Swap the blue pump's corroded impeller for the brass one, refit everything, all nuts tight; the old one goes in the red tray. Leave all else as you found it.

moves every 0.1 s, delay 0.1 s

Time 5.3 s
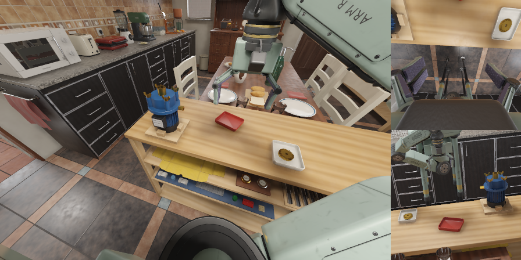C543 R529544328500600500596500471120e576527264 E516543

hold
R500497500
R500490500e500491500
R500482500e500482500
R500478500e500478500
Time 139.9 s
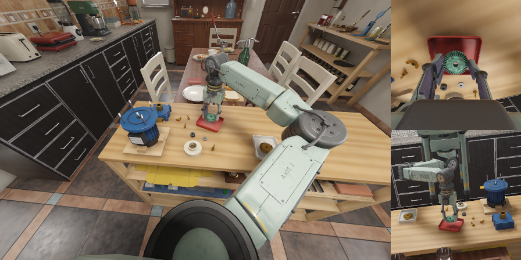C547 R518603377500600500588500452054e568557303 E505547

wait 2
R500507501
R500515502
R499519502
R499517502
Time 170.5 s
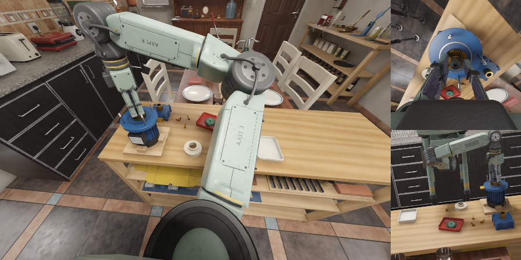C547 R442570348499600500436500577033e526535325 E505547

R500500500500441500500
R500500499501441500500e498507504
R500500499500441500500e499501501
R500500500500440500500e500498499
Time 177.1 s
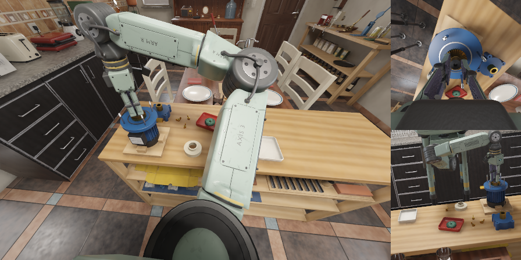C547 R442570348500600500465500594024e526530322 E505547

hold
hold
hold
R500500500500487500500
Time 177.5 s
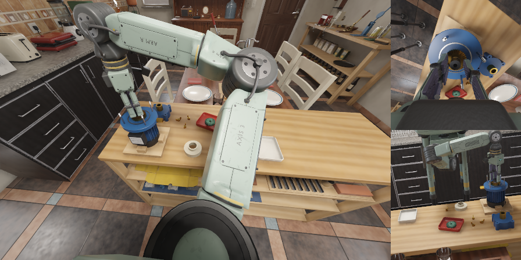C547 R442570348500600500465500594033e526530322 E505547

R500500500500464500500
R500501500500447500500
R500501500500442500500
R500500499500440500500e493523513
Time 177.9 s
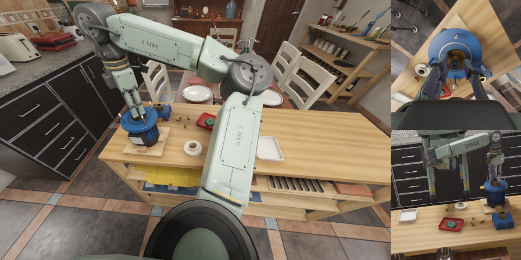C547 R442570348499600500421499561033e525537326 E505547

R500500499500441500500e497511506
R500501500500441500500
R500500500500442500500e500498499
R500500500500440500500e500498499
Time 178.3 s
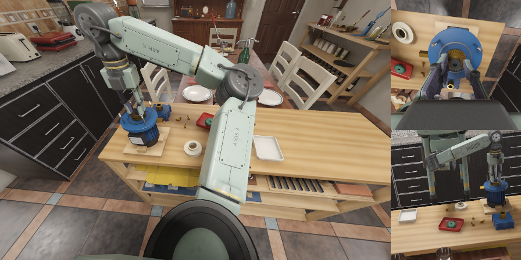C547 R442570348500600500402499479033e524541328 E505547

R501500500500441500500e501496498
R500500499500440500500e499502501
R500500500500441500500e500500500
R500500500500440500500e501498499
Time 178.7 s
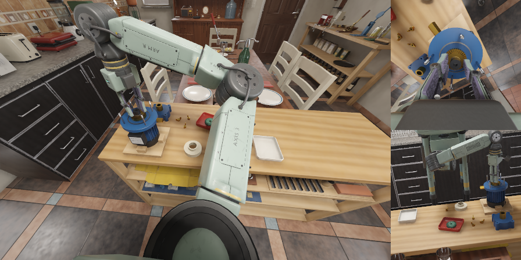C547 R442570348500600500442500418033e524540328 E505547

R501500500500440500500e501499499
R500500500500441500500e500501500
R500500501500440500500e500502501
R500500501500440500500e500499500
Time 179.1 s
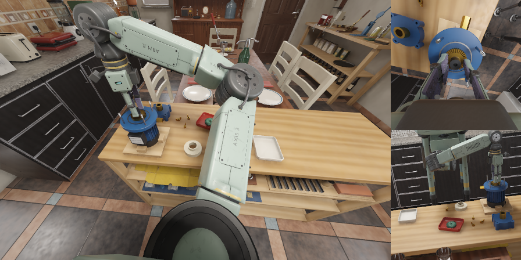C547 R442570348500600500536500407033e524540328 E505547

R500500500499441500500e500502501
R500500500499440500500e501498499
R500500500500442500500e500501500
R500500500500441500500e501499499
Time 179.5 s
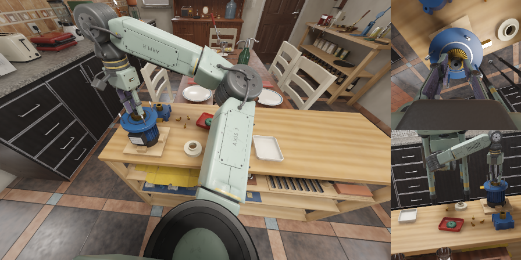C547 R443570348500600500595500468033e525540327 E505547

R500500500500441500500e501501500
R500500501500441500500e501497499
R499500500500441500500
R499500500500454500467
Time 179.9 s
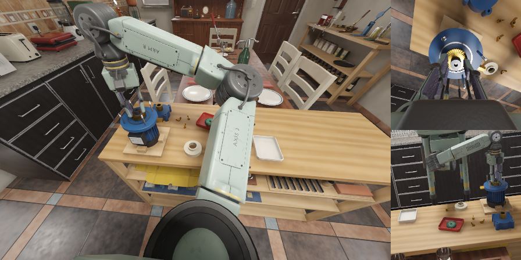C547 R443570348500600500591500541033e525540327 E505547

R500500500500477500500
hold
R500500500
hold
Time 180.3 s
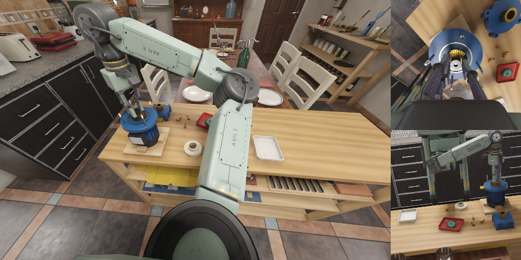C547 R442570348500600501566499575023e524543329 E505547

hold
hold
hold
R500500500500513500500e502493496
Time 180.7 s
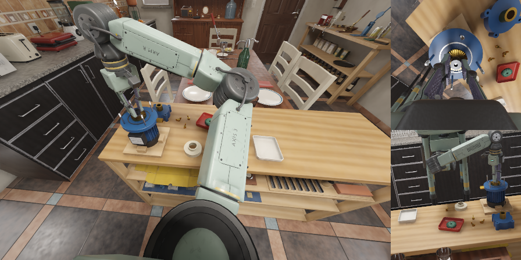C547 R442570348500600501566499575022e524543329 E505547

R500500500500536500500
R500500500500553500500
R500500500500558500500
R500500499500558500500
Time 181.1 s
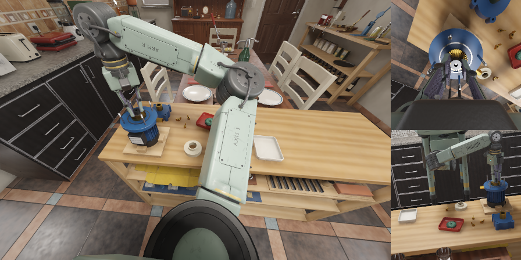C547 R442570348500600500592499538022e525538326 E505547

R500500499500560500500e503486492
R500500499500558500500e502491495
R500500499500558500500e500498499
R499500499500560500500e500499499
